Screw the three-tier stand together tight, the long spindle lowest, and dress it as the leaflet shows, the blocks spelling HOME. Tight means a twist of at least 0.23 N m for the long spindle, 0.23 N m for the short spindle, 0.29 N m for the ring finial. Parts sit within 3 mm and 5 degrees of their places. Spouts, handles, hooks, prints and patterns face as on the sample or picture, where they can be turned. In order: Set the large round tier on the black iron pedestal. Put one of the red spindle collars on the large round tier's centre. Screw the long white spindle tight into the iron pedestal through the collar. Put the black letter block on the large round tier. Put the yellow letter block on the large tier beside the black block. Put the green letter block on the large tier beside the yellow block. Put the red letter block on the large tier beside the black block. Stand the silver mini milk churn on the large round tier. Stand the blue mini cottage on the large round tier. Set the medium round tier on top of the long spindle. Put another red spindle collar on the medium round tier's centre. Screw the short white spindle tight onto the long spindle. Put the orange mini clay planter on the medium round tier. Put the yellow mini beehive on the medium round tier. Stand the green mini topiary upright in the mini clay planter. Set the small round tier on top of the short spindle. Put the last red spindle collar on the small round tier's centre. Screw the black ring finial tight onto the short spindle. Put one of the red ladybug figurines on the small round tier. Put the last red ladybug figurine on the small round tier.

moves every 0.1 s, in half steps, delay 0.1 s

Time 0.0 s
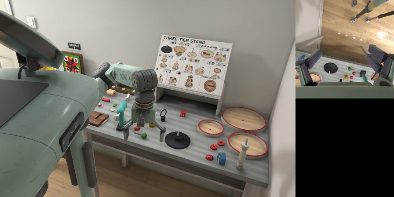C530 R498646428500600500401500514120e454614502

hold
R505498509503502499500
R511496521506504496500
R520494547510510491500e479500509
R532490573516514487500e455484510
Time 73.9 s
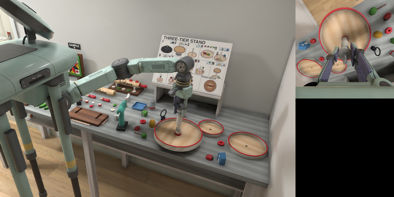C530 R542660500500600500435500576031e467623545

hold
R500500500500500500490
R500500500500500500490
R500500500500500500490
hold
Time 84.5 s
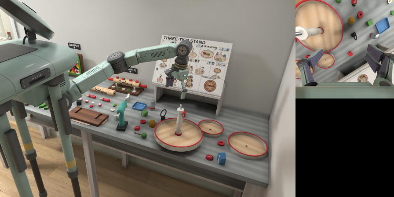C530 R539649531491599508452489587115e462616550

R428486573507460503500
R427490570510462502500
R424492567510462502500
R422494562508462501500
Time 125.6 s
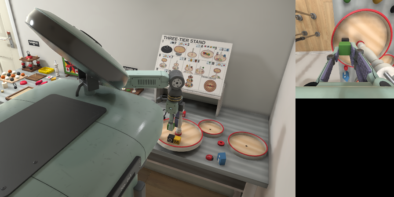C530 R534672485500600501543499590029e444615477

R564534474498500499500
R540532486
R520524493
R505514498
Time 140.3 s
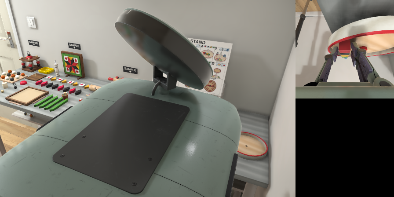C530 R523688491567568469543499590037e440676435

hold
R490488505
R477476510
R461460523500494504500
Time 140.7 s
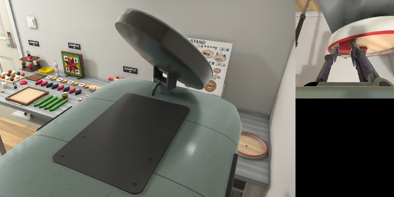C530 R523688491567567469543499590037e440676436

R454452536498490510500
R453452561498482516500
R462460582499478519518
R473472601498474521500
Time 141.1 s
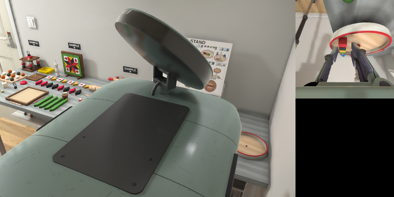C530 R513679499565571473537502593037e439666439

R480480610498472521500e526446560
R485492614501470520500e532452560
R485498614502470518500
R484506618503470519500
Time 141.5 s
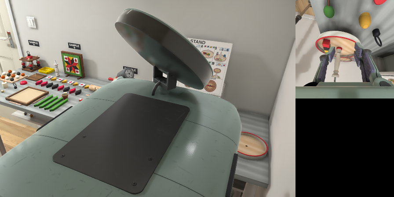C530 R509674520558579483518507598055e444654450

R485512616504470517500
R486514617504468517500
R485516616505468515500
R484516618505468515500
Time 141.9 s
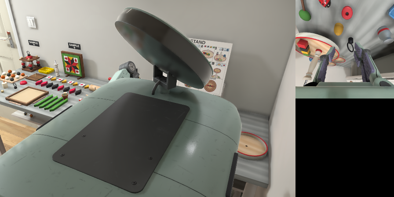C530 R506675544551586495497507600055e453646462

R484516612506468513500
R486516602506470511500
R489518584506474511500
R493520557505480509500
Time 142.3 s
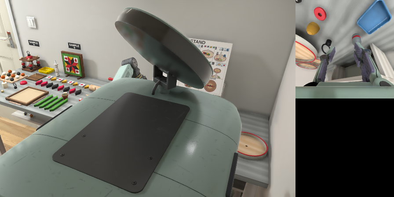C530 R503678567543590508475504597055e467641474

R495518535504486506500
R497514514
hold
R500502500
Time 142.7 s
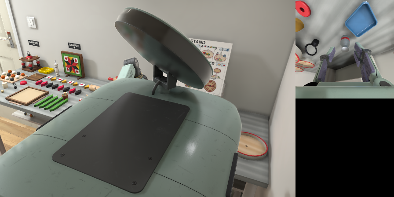C530 R502681575539591513466501594055e473640478

hold
hold
R506512502
R511524504
R519544507
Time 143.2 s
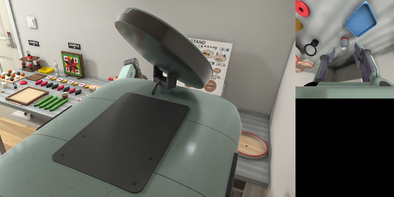C530 R502682575539591514466500594055e472641477

R522554509
R524560509
R524558509502500501500
R519544507
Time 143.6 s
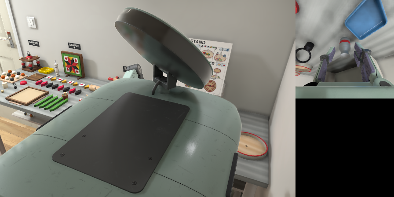C530 R506692577539591514466500594055e474646479

R513528505
R506512502
hold
hold
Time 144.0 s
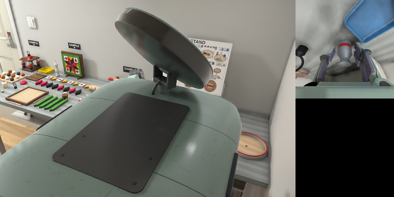C530 R509699578538591514466500594055e475649479

R500500500500500500479
hold
R500500500
hold
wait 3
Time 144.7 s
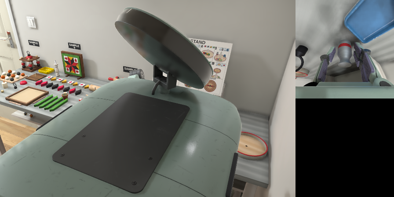C530 R509699578538591515466499594051e475649479

hold
hold
hold
R500500500500500500496
hold
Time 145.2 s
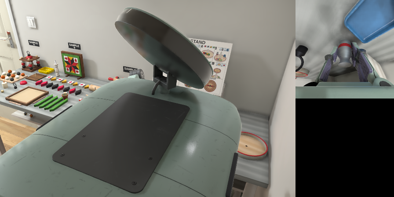C530 R509699578538591515466499594037e475649479

hold
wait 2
R494484498
R487468495
R480446486499506502500
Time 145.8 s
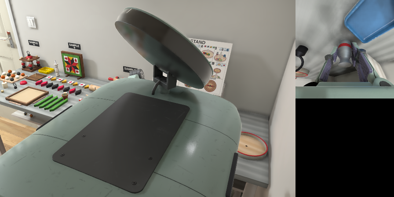C530 R509698578538591514466500594037e475649479

R480436475499514502500
R492436454499524502500
R507450434499528504500
R522462412499532504500
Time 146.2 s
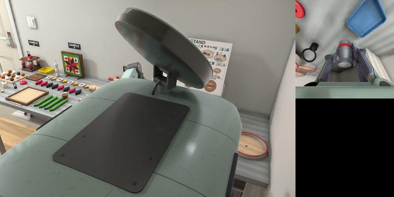C530 R506686573538592511474499597037e471643477

R532470397497534501500e443502458
R537476388497536501500e444510452
R537482388496536499500
R539488389496536499500
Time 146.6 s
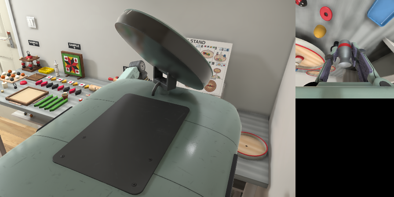C530 R511680553537593503497498600037e459643468

R539496389496536499500
R540500387497536497500
R539504391497534497500
R533508404497530497500
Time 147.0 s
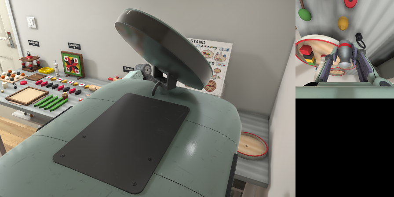C530 R518678533537593494519499598037e450645460

R529514419497528497500
R519516445497520497500
R512516470497514497500
R505512487
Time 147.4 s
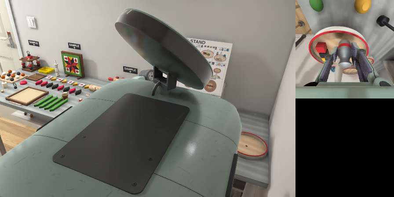C530 R524680513537592485539499592037e447648455

hold
R500500500
hold
hold
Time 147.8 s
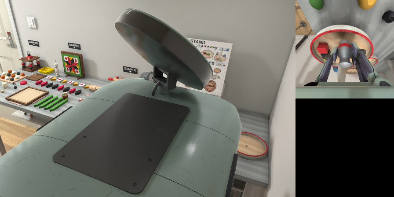C530 R525682512537591483542500591037e446649455

hold
R500512500
R497524501501500498500
R497530501
R499526502
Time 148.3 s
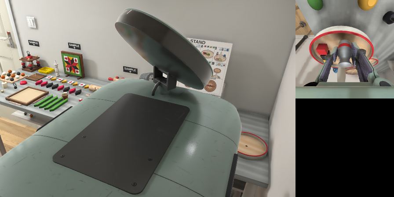C530 R525684512538591483542500591037e446651454

R502516501
R500506500500500500510
R500502500500500500508
R500500500
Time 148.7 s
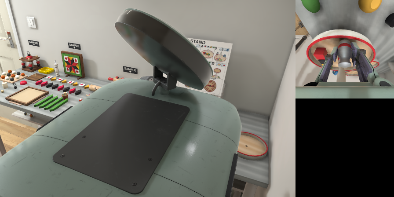C530 R525688512538591483542499591037e446653454

R500500500
hold
hold
R495484502
R487466506
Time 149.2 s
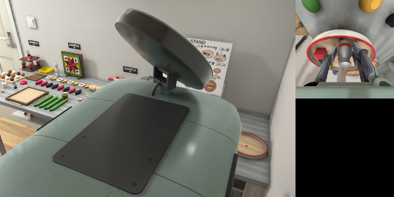C530 R524688512538591483542499591045e446653454

R476442512
R470428512e501468503
R474430505506504502500
R484446492511510504500
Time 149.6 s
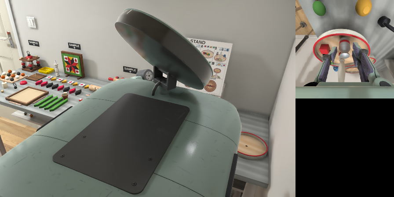C530 R521680514538591483542499591045e446647454

R500466466517516507500
R517474440522522509497
R531484415526526510500
R541492402526528510500
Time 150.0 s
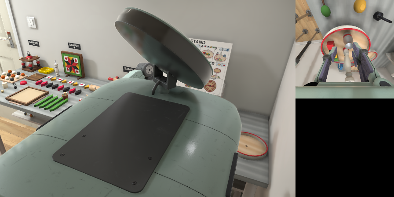C530 R519669510534593489549493587045e443643450

R551500397523528511500
R558506402523528513500e498490495
R569510411523528513500
R577512423523528513500
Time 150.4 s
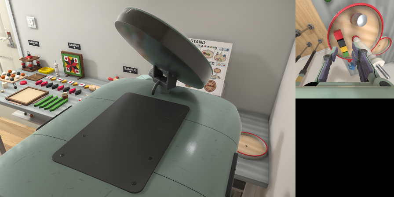C530 R529668487524597503568481571042e440640445

R592516435522530515500
R600522449521528517500
R605526457519528518500
R609526459519528518500e623430598
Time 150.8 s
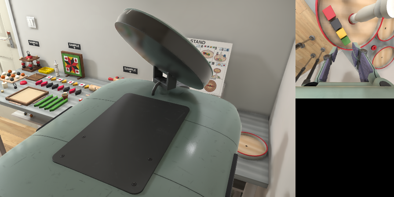C530 R547671474514598516583479553042e450630456

R607526458519528518500e643432590
R607526456521528519500e667452589
R608528454518526520500e683472582
R601528456516526519500e685476555
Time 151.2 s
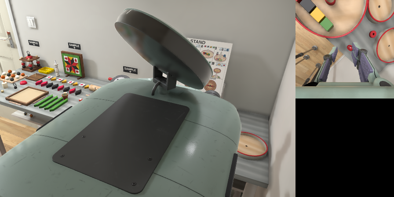C530 R566676466506596526593485535042e479616475

R590526458516524519500e669480534
R575522463515520517500e648508523
R551520475508514512500e602522514
R529516488506510507500e558514506
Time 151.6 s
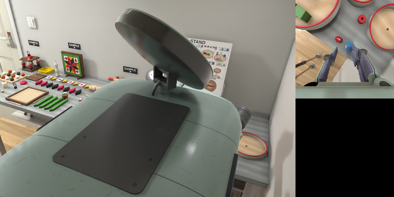C530 R587682456497592538599497516042e515613483

R510508495
R503502497500502500500
hold
hold
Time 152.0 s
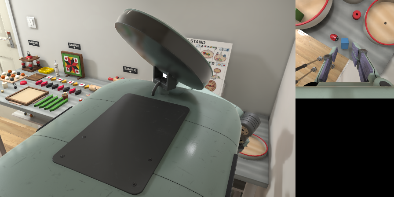C530 R591684454496591541599500511042e523615484

hold
R500508504
R500520511
R498538516
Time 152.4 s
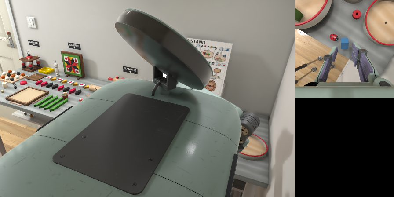C530 R591686455496591540599500511042e522615484

R496548520
R495552524
R498546523
R498536516
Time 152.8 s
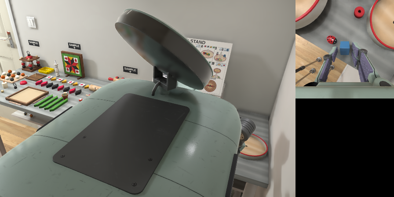C530 R590695459495591540599500511042e521620486

R498524510
R500510504
hold
hold
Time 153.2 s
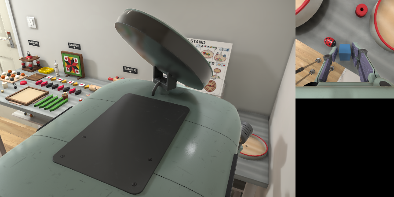C530 R590699461496591540599500511042e520622487

R500500500500500500480
hold
hold
hold
hold
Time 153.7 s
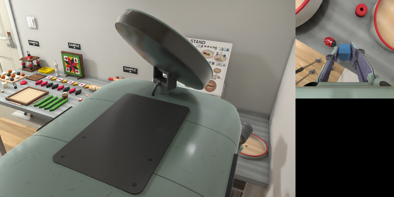C530 R590699461496591540599500511028e520622487

hold
hold
R500500500500500500496
hold
hold
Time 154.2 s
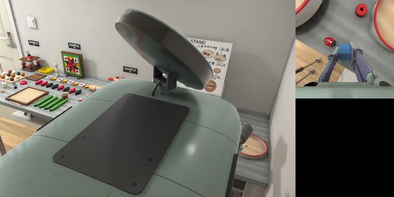C530 R590699461496591540599500511025e520622487

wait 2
R500486494
R501470487500498500500
R501454481498492499500
R498448482498484499500
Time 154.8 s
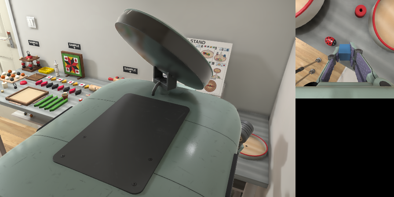C530 R590698460496591540599500511025e521621486

R491450496496474499500
R482456514494466498500
R469466535494462498500
R462474547496462499500
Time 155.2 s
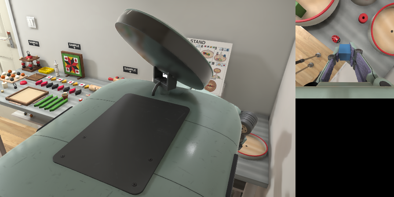C530 R588686459490593537596499528025e519617485

R457480556498460499500
R455482560497460501500e444502495
R455486560497462501500
R457488560499462502500
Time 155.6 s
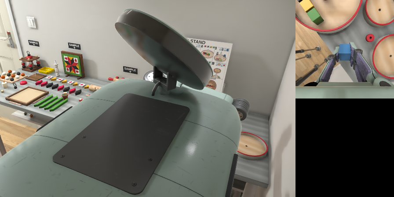C530 R580682470482594530584499554025e507616484

R454492562501460503500
R455496560503462503500
R454498562503462503500
R458500559503464503500
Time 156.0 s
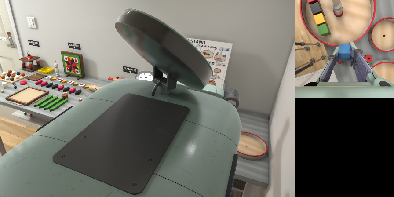C530 R571680482473593523566501575025e498615482

R462504552503466503500
R472508538505472504500
R482510523503480503500
R491510512504488501500
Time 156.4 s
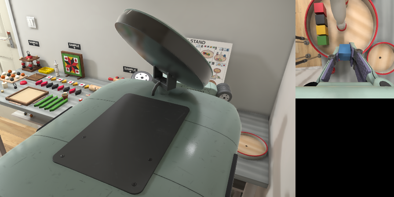C530 R563681493466592518547500588025e494615481

hold
hold
hold
hold
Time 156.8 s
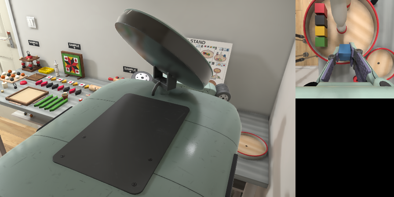C530 R562682494464592517542499591025e494615481

R500500500
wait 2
R500514500
R500526500498498499500
R500530500e503522510
R500524500
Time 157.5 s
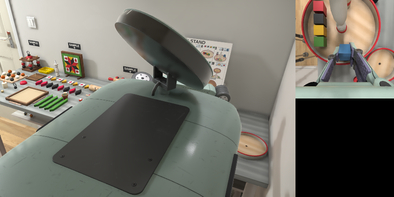C530 R562685494464592517541500591025e494617481

R500516500
R500506500500500500510
R500500500500500500508
hold
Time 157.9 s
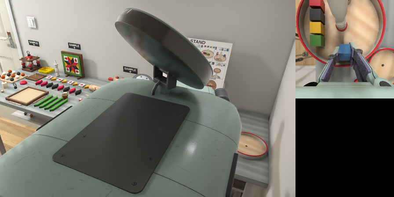C530 R562688495464592516541500591025e494619482

hold
R500500500
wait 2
R505486498
R513468494
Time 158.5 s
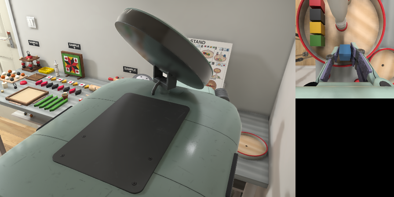C530 R562688495464592516541500591033e494619482

R523442490
R532426485
R542430480496500494500
R553446475494500489497
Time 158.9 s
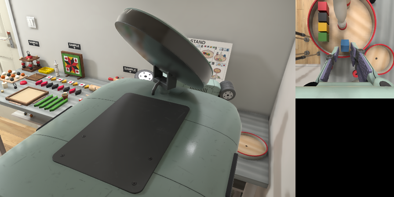C530 R567676492465592516541500591033e498614481

R569472471493500484500
R587492463493500484500e552512514
R598510457492502482500e564522518
R601522456492502482500e566526517
